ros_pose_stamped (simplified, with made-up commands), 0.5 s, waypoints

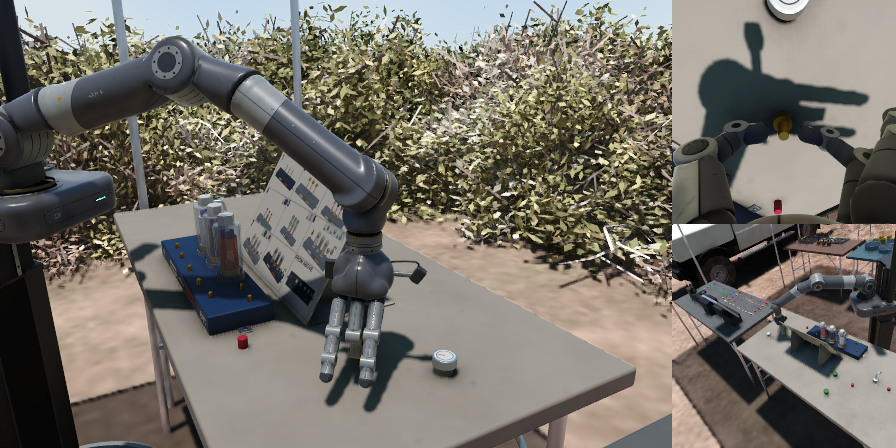R 774 -56 33, 0 -6 -100, 0 -100 6, 35, tips 0 -31 158, 30 124 157, 0 27 159, -30 124 158. Base. Camera 944 -846 518, -25 92 -31, 97 26 -2
pose: {position: {x: 0.7739, y: -0.0564, z: 0.0333}, orientation: {x: 1.000, y: 0.002, z: -0.002, w: 0.028}}
gripper: {position: 0.0351}
thumb: {thumb_x: 0.0000, thumb_y: -0.0310, thumb_z: 0.1575}
index: {index_x: 0.0303, index_y: 0.1240, index_z: 0.1572}
middle: {middle_x: 0.0000, middle_y: 0.0274, middle_z: 0.1595}
ring: {ring_x: -0.0303, ring_y: 0.1242, ring_z: 0.1575}
base: {forward: 0.0000, left: 0.0000, turn_left: 0.000}

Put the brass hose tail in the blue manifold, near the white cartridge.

pose: {position: {x: 0.7738, y: -0.0562, z: 0.0073}, orientation: {x: 1.000, y: 0.003, z: 0.000, w: 0.028}}
gripper: {position: 0.0354}
thumb: {thumb_x: 0.0000, thumb_y: -0.0304, thumb_z: 0.1584}
index: {index_x: 0.0303, index_y: 0.1243, index_z: 0.1567}
middle: {middle_x: 0.0000, middle_y: 0.0283, middle_z: 0.1604}
ring: {ring_x: -0.0303, ring_y: 0.1250, ring_z: 0.1563}
base: {forward: -0.0001, left: 0.0000, turn_left: 0.000}
